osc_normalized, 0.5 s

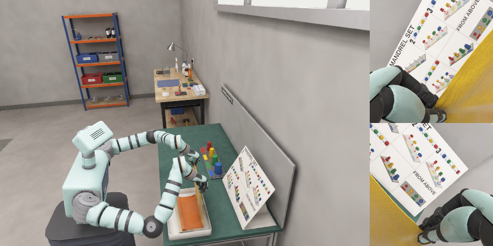R 605 -142 272, 0 0 -100, 100 0 0, 0, tips 12 35 106, 19 41 105, 3 42 106. L 606 79 271, 1 20 -98, -100 0 -1, 0, tips 13 -33 105, 18 -42 105, 3 -41 106. Base. Camera 447 -1076 1131, 9 89 -45, 99 -12 -4

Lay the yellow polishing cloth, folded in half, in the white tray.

[-0.170, 0.004, -0.135, 0.000, 0.000, 0.000, 0.99, 0.000, 0.000, 0.000, 0.000, 0.000, 0.000, 0.000, 0.000, 0.000, -0.174, 0.006, -0.138, 0.000, 0.013, -0.003, 1.00, 0.000, 0.000, 0.000, 0.000, 0.000, 0.000, 0.000, 0.000, 0.000, 0.000, 0.000, 0.000]
